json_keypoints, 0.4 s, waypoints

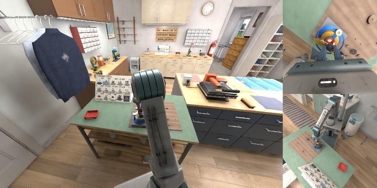R 569 -50 999, 0 0 -100, 37 -93 0, 23. Base. Camera 21 125 1538, 78 -26 -57, -31 -95 0
{"arm": {"points": [568.8, -49.8, 1119.1, 560.9, -29.6, 999.1, 577.0, -70.0, 999.1]}, "base": [0.0, 0.0, 0.000]}

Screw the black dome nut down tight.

{"arm": {"points": [571.9, -50.9, 1118.1, 545.8, -37.7, 998.2, 597.6, -62.7, 998.0]}, "base": [0.0, -0.1, 0.000]}
